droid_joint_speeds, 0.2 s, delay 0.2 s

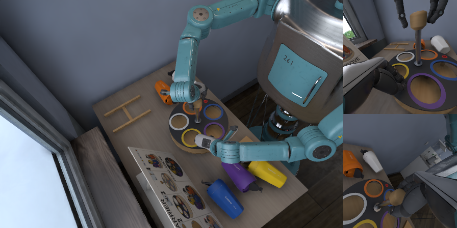R joints 96 17 -107 66 114 -110 -156, 449 -174 220, 0 1 -100, -91 -41 0, 52, tips 15 13 124, 21 80 125, 4 80 125. L joints 44 1 -40 60 62 -63 -14, 479 -70 82, -37 -34 -87, -66 75 -1, 0, tips 14 -38 124, 21 -48 125, 5 -47 123. Torso joints 420. Base. Camera 768 298 1015, -21 -51 -83, -83 54 -12

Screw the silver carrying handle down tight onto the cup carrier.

[0.00, 0.00, 0.00, 0.00, 0.00, 0.00, 0.00, 0.78, 0.000, 0.036, 0.000, 0.000, -0.040, 0.000, 0.000, -0.040, 0.000, 0.00, 0.00, 0.00, -0.01, 0.00, 0.00, 0.00, 1.00, 0.000, 0.000, 0.000, 0.000, 0.000, 0.000, 0.000, 0.000, 0.000, 0.000, 0.000, 0.000, 0.00]
